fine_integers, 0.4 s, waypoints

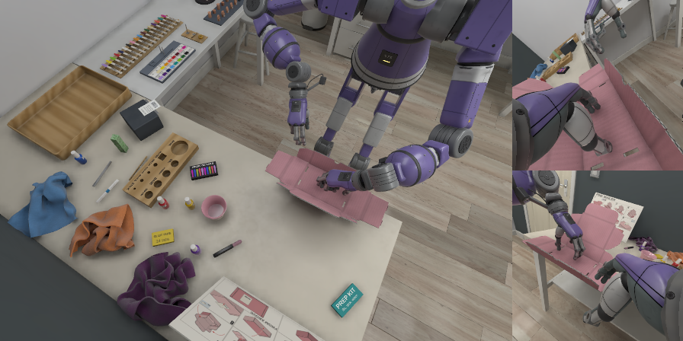R 342 -146 853, 3 33 -94, 98 19 10, 67, tips 15 7 125, 23 88 126, 6 89 125, -10 40 66. L 466 36 804, 0 0 -100, -8 100 0, 66, tips 15 -6 125, 23 -88 125, 6 -87 125, -10 -40 66. Base. Camera 958 24 1700, -41 -26 -88, -51 86 -2
34174,-14596,85345,-18405,-22740,-4104,6691,1538,651,12464,2349,8822,12586,577,8860,12540,-989,4048,6588,46648,3622,80363,1290,-31379,-65,6599,1539,-643,12464,2327,-8750,12523,602,-8734,12531,-952,-3989,6562,0,0,0

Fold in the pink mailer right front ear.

36501,-15563,85633,-19169,-21079,-4366,5712,1476,1237,12443,2350,8414,12586,633,8136,12505,-990,3948,6615,46703,4354,80249,1269,-31395,-95,5490,1538,-1148,12463,2326,-8063,12523,601,-8091,12536,-950,-3981,6650,-15,66,7
